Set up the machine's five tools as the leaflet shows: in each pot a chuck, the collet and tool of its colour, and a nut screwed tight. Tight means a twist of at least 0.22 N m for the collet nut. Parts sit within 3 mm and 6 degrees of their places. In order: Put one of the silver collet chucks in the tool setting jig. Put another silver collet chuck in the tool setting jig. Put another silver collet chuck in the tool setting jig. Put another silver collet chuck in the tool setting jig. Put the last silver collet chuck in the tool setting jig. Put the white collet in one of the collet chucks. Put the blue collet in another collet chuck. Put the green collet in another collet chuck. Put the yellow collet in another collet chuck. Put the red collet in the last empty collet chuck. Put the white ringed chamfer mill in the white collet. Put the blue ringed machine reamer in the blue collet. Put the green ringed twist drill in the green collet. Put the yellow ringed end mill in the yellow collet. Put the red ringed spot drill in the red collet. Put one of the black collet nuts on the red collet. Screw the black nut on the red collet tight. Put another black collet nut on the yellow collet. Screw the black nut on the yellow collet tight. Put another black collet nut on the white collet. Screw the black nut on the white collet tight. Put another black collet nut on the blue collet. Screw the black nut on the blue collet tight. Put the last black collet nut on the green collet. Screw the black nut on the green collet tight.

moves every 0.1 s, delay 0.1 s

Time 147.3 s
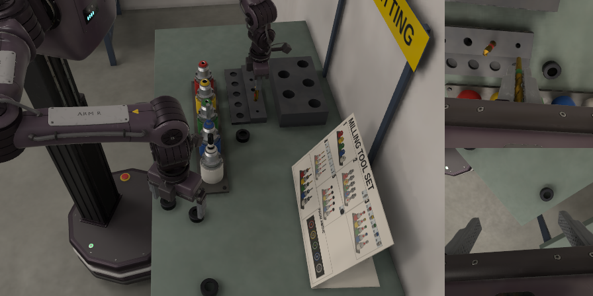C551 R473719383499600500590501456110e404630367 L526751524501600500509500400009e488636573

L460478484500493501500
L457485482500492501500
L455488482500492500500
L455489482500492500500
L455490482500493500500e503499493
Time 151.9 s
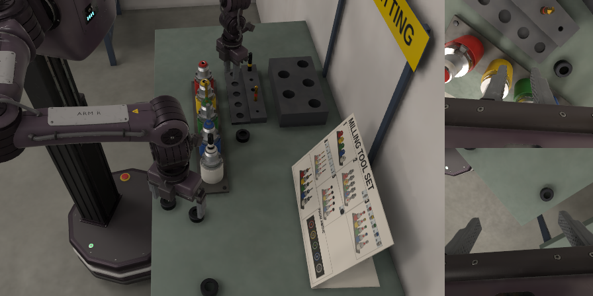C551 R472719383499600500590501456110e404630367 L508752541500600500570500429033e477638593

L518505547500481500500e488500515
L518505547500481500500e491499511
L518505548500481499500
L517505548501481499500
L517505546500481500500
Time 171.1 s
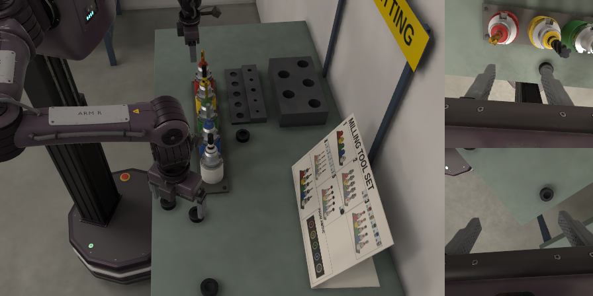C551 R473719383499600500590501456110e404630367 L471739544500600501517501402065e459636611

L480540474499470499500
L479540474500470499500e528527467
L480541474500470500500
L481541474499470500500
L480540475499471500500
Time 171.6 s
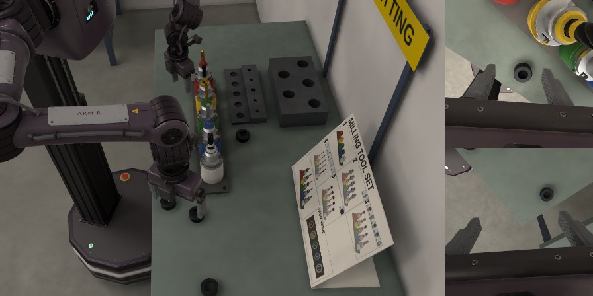C551 R473719383499600500590501456110e404630367 L461762529500600501568501427065e474651594

L481538476500472500500
L482536478500473500500
L486528483499479499500
L491518489499487499500
L496508495500493500500
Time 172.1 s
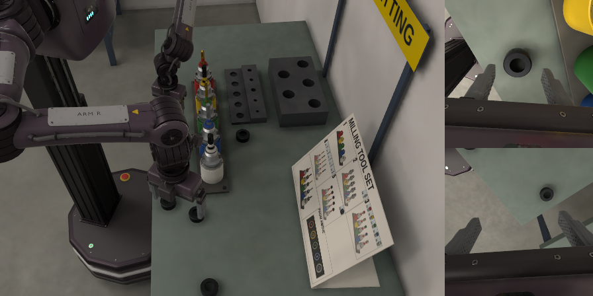C551 R472719383499600500590501456110e404630367 L452781518500600500594500466065e474670580

L499502499500498500500
hold
hold
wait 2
L499510503e501501497
L499520504e500504494
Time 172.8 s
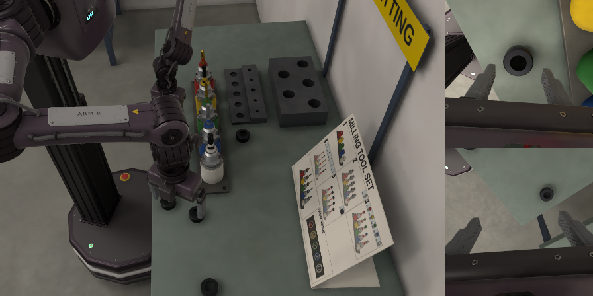C551 R473719383499600500590501456110e404630367 L451782516500600500595500469065e473672578

L499521503
L499517502
L499510502
hold
hold
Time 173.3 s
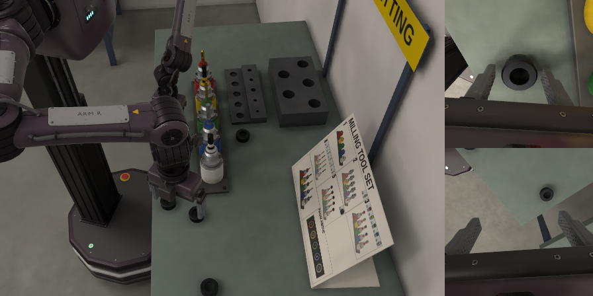C551 R473719383499600500590501456110e404630367 L451791518500600500595500469065e472675576

L500499501499500500473
hold
L499500501500500500500
L499500500
hold
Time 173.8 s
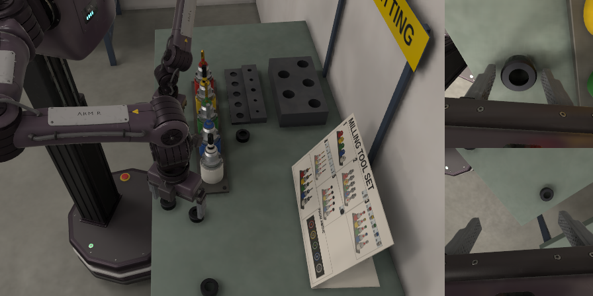C551 R473719383499600500590501456110e404630367 L451791518500600500595500469058e472675576

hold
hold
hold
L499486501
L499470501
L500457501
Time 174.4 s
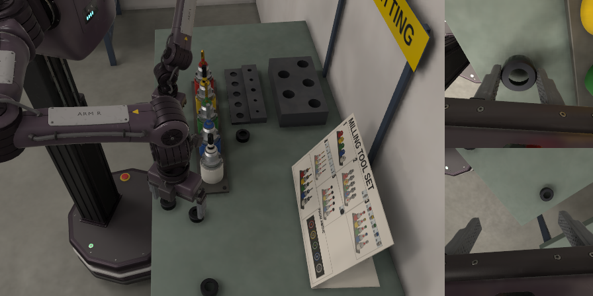C551 R473719383499600500590501456110e404630367 L451787517500600500595500469049e473674577

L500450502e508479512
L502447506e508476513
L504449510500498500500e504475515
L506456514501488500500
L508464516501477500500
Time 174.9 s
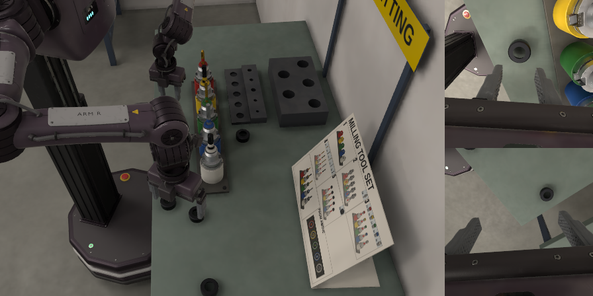C551 R473719383499600500590501456110e404630367 L454758521500600500597499476038e475660587

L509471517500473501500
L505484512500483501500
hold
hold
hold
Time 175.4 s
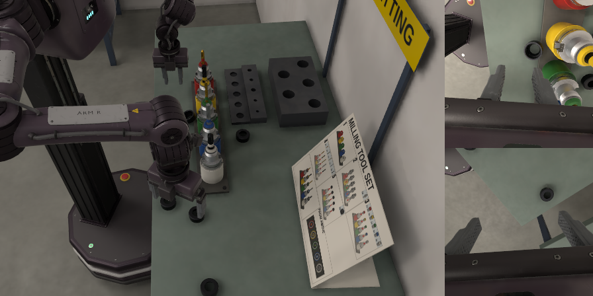C551 R473719383499600500590501456110e404630367 L456750525500600500600500501038e472656594

L499495497498496499500
L498493493495491497500
L497503485490484494500
L497514479486477492500
L498517480486476492500
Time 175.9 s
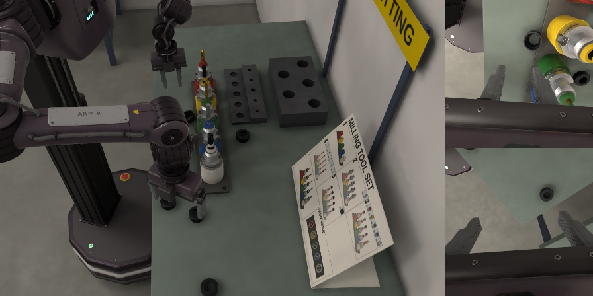C551 R473719383499600500590501456110e404630367 L455751520507599489598495520038e470656596

L499515482488479493500e480514513
L499514483488480493530
L500513485488480493500
L500513487489481493500
L500513487489482493500
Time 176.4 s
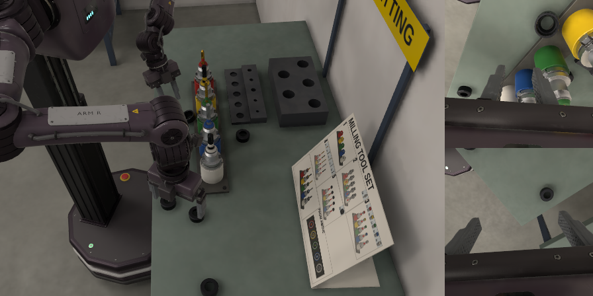C551 R472719383499600500590501456110e404630367 L455760509529592474579493561052e461666600

L500513488489482493500
L501515489489481492500
L501516490489480492500e490539470
L501517491489479491500e473545473
L501520494492476487500e457552467
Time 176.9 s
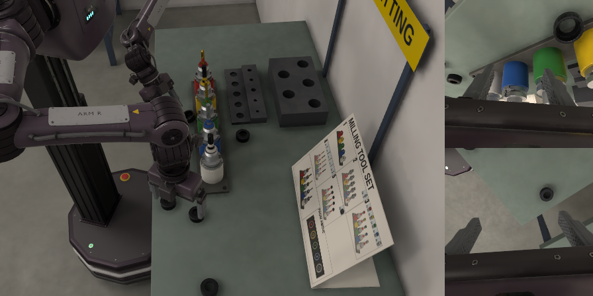C551 R473719383499600500590501456110e404630367 L456768503551581471550500587068e456685586

L502522496494474484500e442554460
L501520498496475484500e427545465
L501518501497477485500e419531472
L501518505498479487500e424519470
L500515507499483490500e444510470
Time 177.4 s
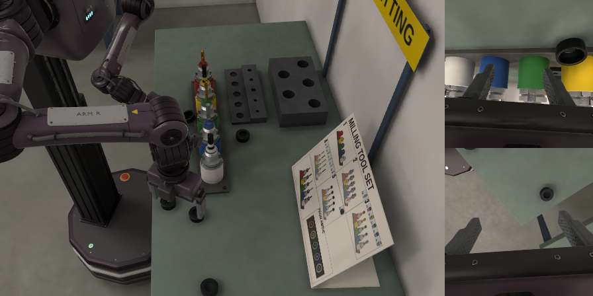C551 R472719383499600500590501456110e404630367 L457780502578562495507500600068e419705569

L499511506499488493500e464505474
L500506503499494496500e482502484
hold
L499500501
L498500501500500500500
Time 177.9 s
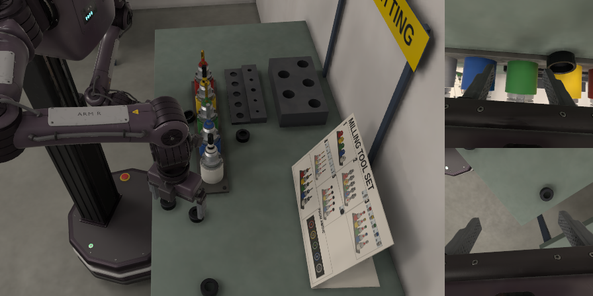C551 R473719383499600500590501456110e405630367 L458783503583556503496500600068e409706562

hold
B500501500
B497509500
B491523501
B487536501
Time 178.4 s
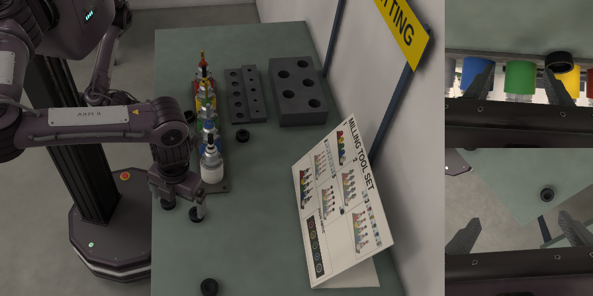C551 R472720386499600501590501456110e404630372 L457783506583556504496500600068e408706567

B486539501
B488532501
B494517501
hold
hold
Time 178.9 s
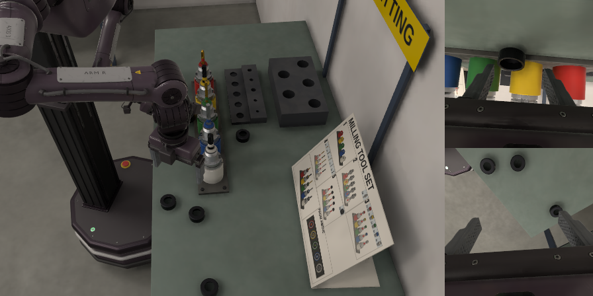C551 R471718405500600499590500456110e404630386 L455783524583556503496501600068e407706581

hold
hold
hold
hold
hold
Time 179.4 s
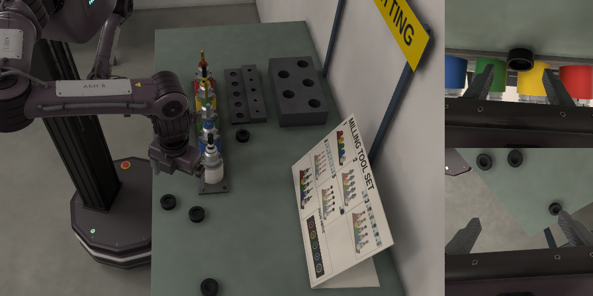C551 R471719403499600500590500456110e404630385 L455783522583556503495501600068e407706581

hold
hold
L508503498500498500500e497501494
L516507500500495500500e495501488
L519509502500495500500e496501487
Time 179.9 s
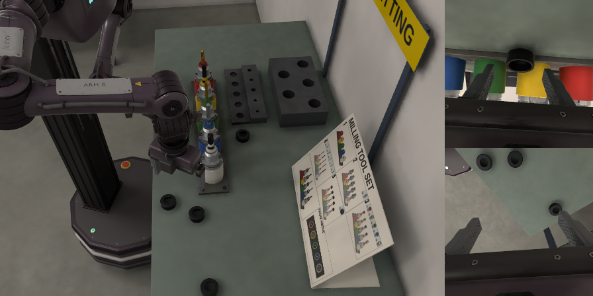C551 R471719402499600500590501456110e403630385 L458784521582556506493500600068e406706580

L519510502500497500500e497501488
L517510502e497501491
L513509502e497500494
R499499501 L507505501e498500496
hold
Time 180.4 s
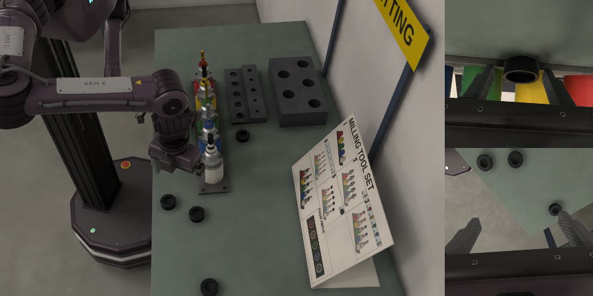C551 R471719402499600500590501456110e403630385 L467789521582556509489500599068e404707574

hold
hold
hold
hold
L500500501
L502501502
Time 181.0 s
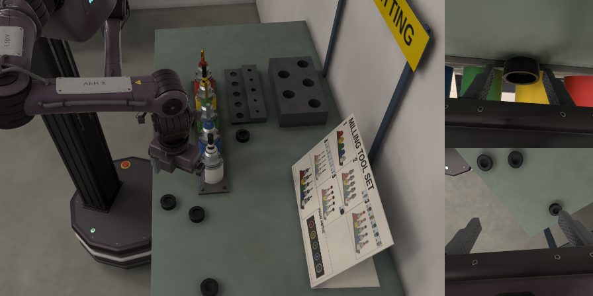C551 R471719402499600500590501456110e403630385 L468789521582556509489500599068e404706574

L503502502
L503502502
L503502501
L503502501
L502501501
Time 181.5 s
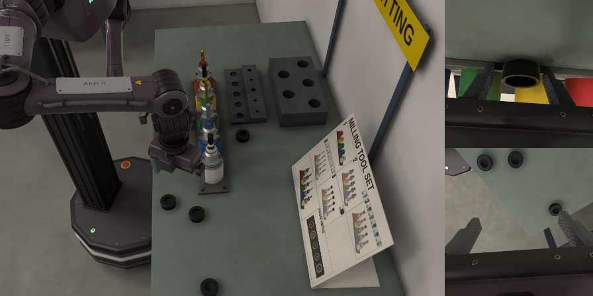C551 R471719402499600500590501456110e403630385 L469791522582556509489500599068e405707574

L501500501
hold
L500500501500500500460
L499500501500500500460
L499499501500500500460
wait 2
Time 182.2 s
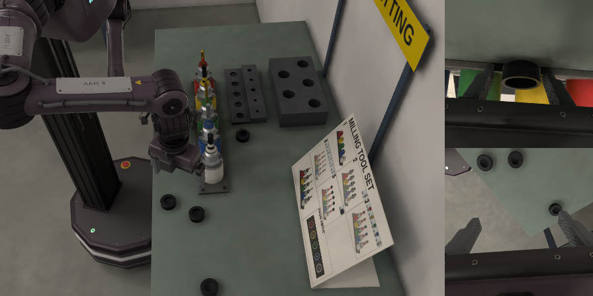C551 R471719402499600500590501456110e403630385 L470791522582556509489500599068e405707573

L499500501500500500460
L500500501500500500490
L500500501500500500490
L500500501500500500490
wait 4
L499486501
L498472502500501500500
